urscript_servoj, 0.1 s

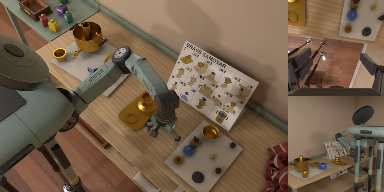R joints 5 108 67 102 66 107 57, 441 -384 261, -1 0 -100, 13 -99 -1, 113. Torso joints 603. Base. Camera -11 -709 1311, 42 40 -81, 68 -74 -1
servoj([0.0946, 1.8898, 1.1697, 1.7867, 1.1438, 1.8702, 0.9980])
rq_move(15)
set_torso([0.603])
set_base([0.000, 0.000, 0.0000])

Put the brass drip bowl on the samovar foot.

servoj([0.0802, 1.8791, 1.2696, 1.7144, 1.2110, 1.8058, 1.0828])
rq_move(23)
set_base([0.000, 0.000, 0.0001])
